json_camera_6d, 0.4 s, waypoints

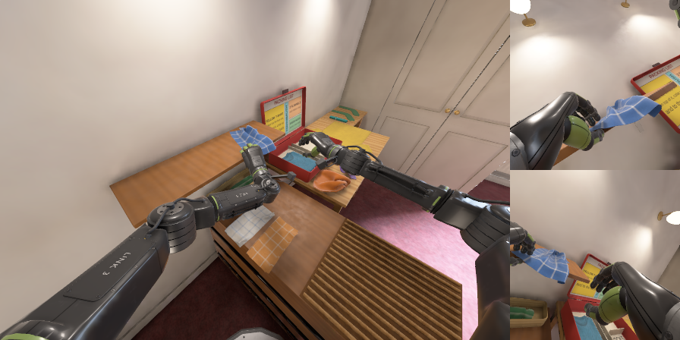R 199 -87 697, -33 17 93, -22 -97 10, 29, tips 15 25 124, 21 69 125, 4 69 125, -13 69 121, -28 72 109. L -11 -69 724, -24 -17 96, 22 95 23, 14, tips 15 -33 124, 20 -63 125, 4 -60 125, -13 -58 122, -27 -60 109. Base. Head -5 40. Camera 1450, 0 -76 -65
{"right": {"position": [0.199, -0.087, 0.697], "rotation": [-0.917, 0.174, -0.359, -0.223, -0.970, 0.100], "gripper": 0.029, "thumb": [0.015, 0.025, 0.124], "index": [0.021, 0.069, 0.125], "middle": [0.004, 0.069, 0.125], "ring": [-0.013, 0.069, 0.121], "little": [-0.028, 0.072, 0.109]}, "left": {"position": [-0.011, -0.069, 0.724], "rotation": [0.948, -0.259, 0.186, 0.215, 0.950, 0.226], "gripper": 0.014, "thumb": [0.015, -0.033, 0.124], "index": [0.020, -0.063, 0.125], "middle": [0.004, -0.060, 0.125], "ring": [-0.013, -0.058, 0.122], "little": [-0.027, -0.060, 0.109]}, "base": [0.000, 0.000, 0.000], "head": [-0.086, 0.699]}

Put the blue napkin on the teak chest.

{"right": {"position": [0.200, -0.087, 0.697], "rotation": [-0.917, 0.174, -0.359, -0.223, -0.970, 0.100], "gripper": 0.029, "thumb": [0.015, 0.025, 0.124], "index": [0.021, 0.069, 0.125], "middle": [0.004, 0.069, 0.125], "ring": [-0.013, 0.070, 0.121], "little": [-0.028, 0.070, 0.109]}, "left": {"position": [-0.011, -0.072, 0.721], "rotation": [0.944, -0.271, 0.187, 0.253, 0.961, 0.115], "gripper": 0.007, "thumb": [0.015, -0.037, 0.124], "index": [0.021, -0.058, 0.125], "middle": [0.004, -0.057, 0.125], "ring": [-0.013, -0.057, 0.122], "little": [-0.027, -0.059, 0.109]}, "base": [0.000, 0.000, 0.000], "head": [-0.086, 0.699]}
